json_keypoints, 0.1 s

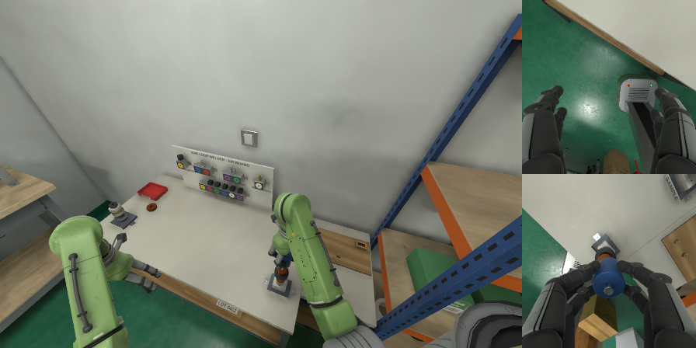R 428 -131 236, 1 -1 -100, 40 -92 1, 22, tips 19 -19 146, 18 19 146, -18 20 147, -18 -21 146. L 394 354 251, 0 0 -100, 0 -100 0, 126, tips 18 74 147, 18 -74 147, -18 -74 147, -18 74 147. Base. Camera 118 -9 858, 78 -9 -62, -12 -99 0
{"right": {"points": [426.5, -130.3, 356.2, 419.3, -112.1, 235.9, 435.8, -150.5, 236.4], "thumb": [19.0, -18.9, 146.4], "index": [18.4, 18.8, 146.2], "middle": [-18.4, 20.0, 146.5], "ring": [-18.4, -20.5, 146.1]}, "left": {"points": [394.0, 354.5, 371.5, 393.8, 281.4, 251.5, 393.8, 427.5, 251.4], "thumb": [18.4, 74.0, 146.6], "index": [18.4, -74.1, 146.5], "middle": [-18.4, -74.1, 146.5], "ring": [-18.4, 74.1, 146.5]}, "base": [0.0, 0.0, 0.000]}

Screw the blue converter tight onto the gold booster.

{"right": {"points": [422.8, -125.2, 353.7, 417.4, -112.5, 233.7, 428.9, -137.2, 233.7], "thumb": [18.5, -5.1, 141.1], "index": [18.4, -0.1, 138.7], "middle": [-18.4, 0.1, 139.0], "ring": [-18.4, -0.9, 138.5]}, "left": {"points": [393.9, 354.4, 371.3, 393.8, 281.4, 251.3, 393.9, 427.5, 251.3]}, "base": [0.1, 0.0, 0.000]}
